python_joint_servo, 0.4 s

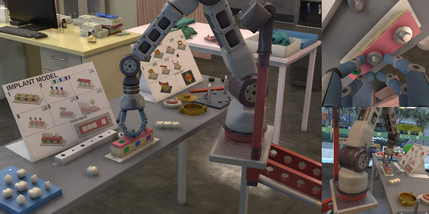R joints -31 20 119 14 41 172, 668 276 77, -8 14 -99, -88 -48 0, 31, tips 18 -24 147, 18 23 147, -18 9 142, -18 -9 142. Torso joints 369. Base. Camera 82 1785 826, 28 -88 -37, -95 -30 0
arm.servo_j([-0.549, 0.351, 2.078, 0.253, 0.723, 3.002])
arm.gripper.move(0.031)
arm.move_thumb(0.018, -0.024, 0.147)
arm.move_index(0.018, 0.023, 0.147)
arm.move_middle(-0.018, 0.009, 0.142)
arm.move_ring(-0.018, -0.009, 0.142)
torso.move(0.369)
base.move(0.000, 0.000, 0.000)

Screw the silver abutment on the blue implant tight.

arm.servo_j([-0.549, 0.352, 2.062, 0.239, 0.766, 2.847])
arm.gripper.move(0.035)
arm.move_thumb(0.018, -0.026, 0.147)
arm.move_index(0.018, 0.026, 0.146)
arm.move_middle(-0.018, 0.024, 0.146)
arm.move_ring(-0.018, -0.024, 0.146)
